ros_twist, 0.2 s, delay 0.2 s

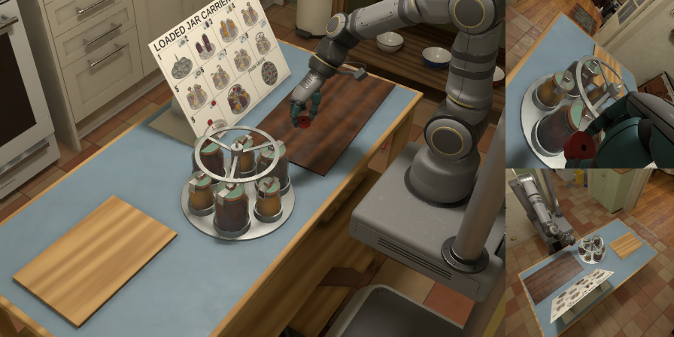R 373 66 969, 0 -1 -100, 36 93 -1, 16, tips 13 19 104, 13 57 105, 5 37 54. Base. Camera -148 986 1816, 42 -59 -69, -81 -59 0

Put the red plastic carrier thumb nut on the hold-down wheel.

twist: {linear: {x: 0.104, y: 0.207, z: 0.006}, angular: {x: 0.00, y: 0.00, z: 0.00}}
gripper: {position: 0.001}
thumb: {thumb_x: 0.000, thumb_y: 0.000, thumb_z: 0.000}
index: {index_x: 0.000, index_y: 0.000, index_z: 0.000}
middle: {middle_x: 0.000, middle_y: 0.000, middle_z: 0.000}
cmd_vel: {linear: {x: 0.000, y: 0.000}, angular: {z: 0.00}}
